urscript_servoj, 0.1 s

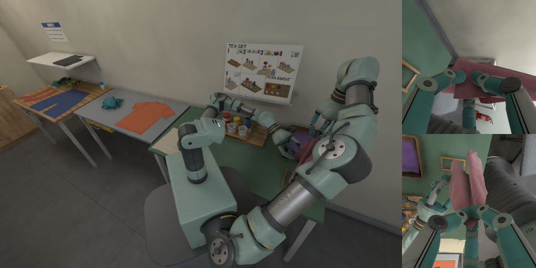R joints 128 0 -105 46 -97 140 -24, 501 4 394, -15 6 -99, -94 -33 12, 0, tips 0 -4 148, 8 3 148, -4 8 148. L joints 96 53 -103 110 -47 28 -39, 517 68 194, 22 -89 -40, 47 -27 84, 11, tips 0 12 147, 12 -7 147, -12 -7 147. Torso joints 273. Base. Camera -11 -360 892, 15 74 -66, 95 -30 -13
servoj([2.2335, -0.0048, -1.8397, 0.8026, -1.6949, 2.4475, -0.4190]) # right
rq_move(255) # right
set_thumb([0.000, -0.004, 0.148]) # right
set_index([0.008, 0.003, 0.148]) # right
set_middle([-0.004, 0.008, 0.148]) # right
servoj([1.6726, 0.9172, -1.7949, 1.9112, -0.8254, 0.4871, -0.6857]) # left
rq_move(235) # left
set_thumb([0.000, 0.012, 0.147]) # left
set_index([0.012, -0.007, 0.147]) # left
set_middle([-0.012, -0.007, 0.147]) # left
set_torso([0.273])
set_base([0.000, 0.000, 0.0000])

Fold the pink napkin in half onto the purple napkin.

rq_move(243) # right
set_thumb([0.000, 0.011, 0.140]) # right
set_index([-0.011, -0.006, 0.137]) # right
set_middle([0.009, -0.005, 0.136]) # right
rq_move(251) # left
set_thumb([0.000, 0.007, 0.147]) # left
set_index([0.008, -0.005, 0.147]) # left
set_middle([-0.007, -0.005, 0.147]) # left
set_base([0.000, 0.000, -0.0003])
